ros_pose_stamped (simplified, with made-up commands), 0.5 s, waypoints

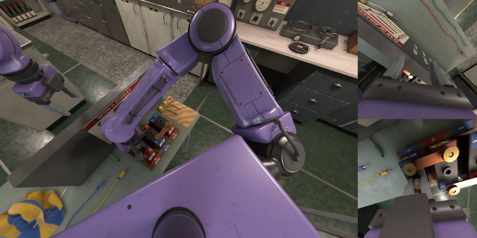R 318 63 134, 0 0 -100, 33 -94 0, 20. L 501 199 323, 0 0 -100, 88 -48 0, 66. Base. Head -27 62. Camera 107 -30 665, 42 -22 -88, -46 -89 0
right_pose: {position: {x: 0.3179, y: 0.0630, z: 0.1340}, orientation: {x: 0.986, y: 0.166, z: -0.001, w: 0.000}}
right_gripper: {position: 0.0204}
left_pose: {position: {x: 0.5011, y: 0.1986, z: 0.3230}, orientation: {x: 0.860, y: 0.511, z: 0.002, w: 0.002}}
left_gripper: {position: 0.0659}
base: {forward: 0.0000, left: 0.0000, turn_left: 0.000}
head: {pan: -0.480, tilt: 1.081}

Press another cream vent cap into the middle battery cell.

right_pose: {position: {x: 0.3197, y: 0.0639, z: 0.1427}, orientation: {x: 0.986, y: 0.166, z: -0.001, w: 0.000}}
right_gripper: {position: 0.0344}
left_pose: {position: {x: 0.5015, y: 0.1988, z: 0.3226}, orientation: {x: 0.860, y: 0.511, z: 0.002, w: 0.002}}
